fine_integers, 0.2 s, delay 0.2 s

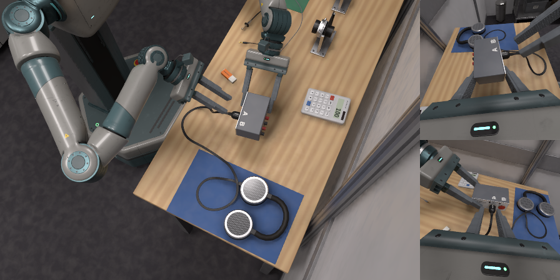R 635 -130 151, 76 13 -64, 16 -99 -1, 35. L 718 -73 106, 12 -73 -68, -99 -16 0, 75. Camera 924 -605 1213, -24 30 -92, 88 46 -8
63540,-13039,15150,-27658,-2092,-12962,3507,71793,-7288,10643,18856,-16068,8296,7487

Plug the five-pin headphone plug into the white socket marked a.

58832,-13866,19143,-27760,-2131,-12946,8021,70025,-8975,5107,18593,-15970,8514,6489
